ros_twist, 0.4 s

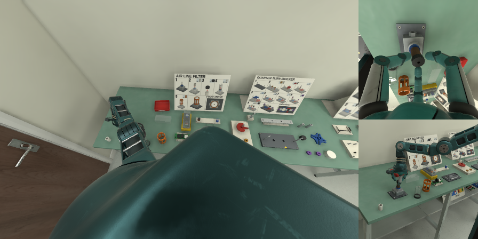R 577 -168 965, 1 -24 -97, 5 -97 24, 37, tips 0 -27 152, 23 13 153, -23 14 153. Base. Camera 69 -54 1718, 29 -40 -87, -81 -59 0

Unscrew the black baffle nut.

twist: {linear: {x: 0.002, y: -0.003, z: 0.000}, angular: {x: -0.02, y: 0.01, z: -2.12}}
gripper: {position: 0.037}
thumb: {thumb_x: 0.000, thumb_y: 0.000, thumb_z: 0.000}
index: {index_x: 0.000, index_y: 0.000, index_z: 0.000}
middle: {middle_x: 0.000, middle_y: 0.000, middle_z: 0.000}
cmd_vel: {linear: {x: 0.000, y: 0.000}, angular: {z: 0.000}}
